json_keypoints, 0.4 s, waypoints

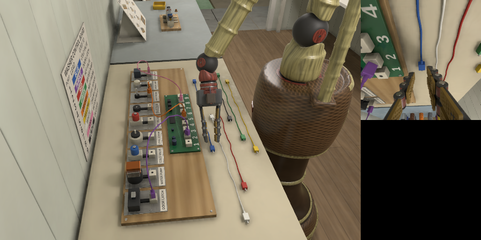R 372 319 54, -14 56 -82, -97 -24 0, 27. Base. Camera 349 1179 807, 13 -78 -62, -99 -15 -1
{"arm": {"points": [389.0, 252.0, 152.4, 395.0, 324.4, 54.0, 349.3, 313.0, 54.1]}, "base": [0.0, 0.0, 0.000]}

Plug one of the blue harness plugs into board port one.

{"arm": {"points": [388.1, 252.4, 127.5, 393.5, 324.7, 29.1, 347.9, 312.9, 29.2]}, "base": [0.0, 0.1, 0.000]}
